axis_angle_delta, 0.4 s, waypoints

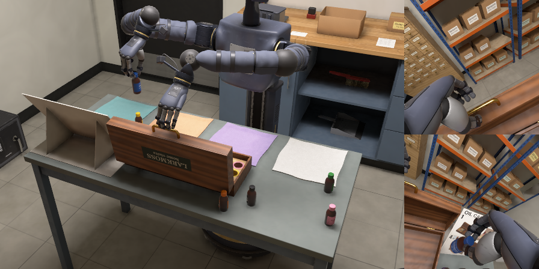R 545 -218 1169, 0 0 -100, 98 -17 0, 12, tips 16 32 124, 24 59 125, 5 58 125, -10 43 56, -22 42 51. L 668 28 1106, 4 -17 -98, -98 -17 -1, 36, tips 15 -21 125, 21 -73 125, 4 -73 125, -13 -73 122, -28 -74 110. Base. Camera 1613 860 1885, -67 -49 -56, -58 82 -1

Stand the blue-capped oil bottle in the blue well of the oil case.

right position: 0.0 0.0 0.0; gripper: 0.0; thumb: 0.1 1.6 -0.5; index: -0.1 -0.8 -0.3; middle: 0.1 -0.8 -0.4; ring: 0.0 0.0 0.0; little: 0.0 0.0 0.0
left position: -3.3 4.0 2.7; rotation: 0.51 -0.86 -0.02 0.9; gripper: 3.6; thumb: 0.0 0.1 0.0; index: 0.0 0.0 0.0; middle: 0.0 0.0 0.0; ring: 0.0 -0.1 0.0; little: 0.0 0.0 0.0
